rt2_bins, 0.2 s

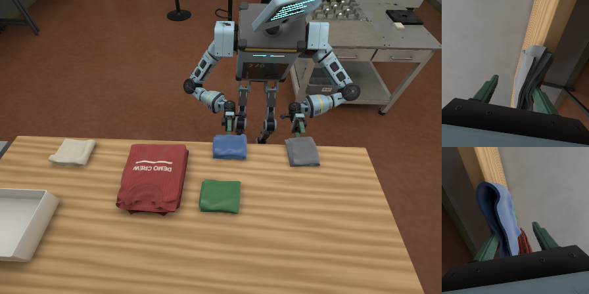R 540 -194 30, 100 2 4, -4 0 100, 70. L 534 186 32, 100 2 5, 5 0 -100, 70. Base. Camera 1321 -183 981, -59 -4 -81, -6 100 -1

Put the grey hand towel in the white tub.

0 133 129 130 128 133 128 94 133 128 130 128 133 128 94 128 128 128
